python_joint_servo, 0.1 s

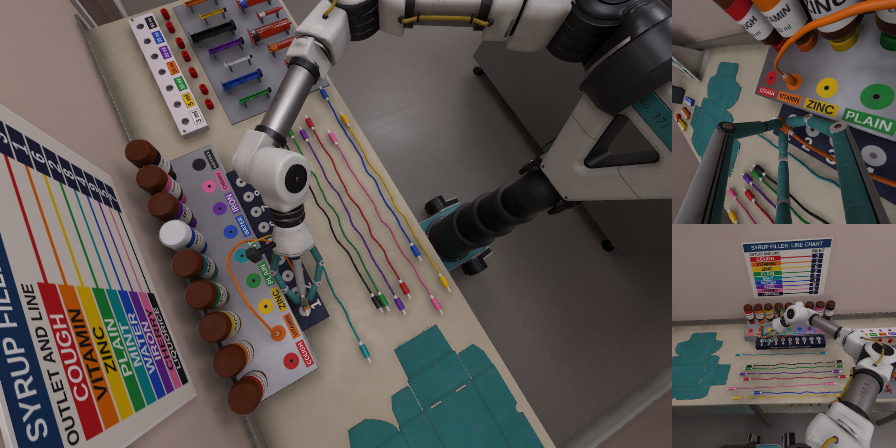R joints 74 47 -86 83 -70 48 -52, 636 -44 93, 22 64 -73, -18 -71 -68, 9, tips 0 -8 198, 11 4 199, -12 6 199. Torso joints 392. Base. Camera 624 -16 784, -18 -20 -96, -88 48 7
arm.servo_j([1.295, 0.817, -1.498, 1.453, -1.215, 0.832, -0.907])
arm.gripper.move(0.009)
arm.move_thumb(0.000, -0.008, 0.198)
arm.move_index(0.011, 0.004, 0.199)
arm.move_middle(-0.012, 0.006, 0.199)
torso.move(0.392)
base.move(0.000, 0.000, 0.000)

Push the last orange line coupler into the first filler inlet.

arm.servo_j([1.305, 0.816, -1.504, 1.461, -1.234, 0.831, -0.903])
arm.gripper.move(0.000)
arm.move_thumb(0.000, -0.003, 0.197)
arm.move_index(-0.003, 0.002, 0.194)
arm.move_middle(0.004, 0.000, 0.193)
